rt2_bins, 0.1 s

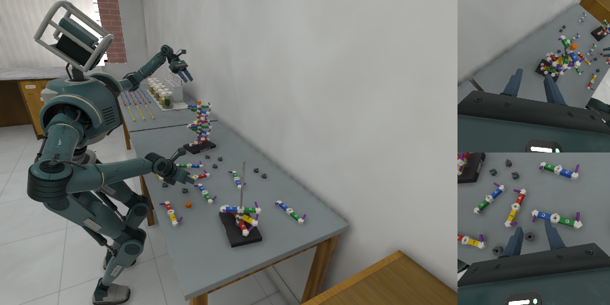R 431 -243 859, 52 50 -69, 70 -71 0, 44. L 479 413 1131, 55 -46 -70, -64 -77 0, 44. Base. Camera 412 -1098 1429, 19 87 -46, 98 -20 4

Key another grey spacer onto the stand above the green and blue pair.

0 126 131 122 129 128 130 152 128 128 128 128 128 128 152 128 128 128
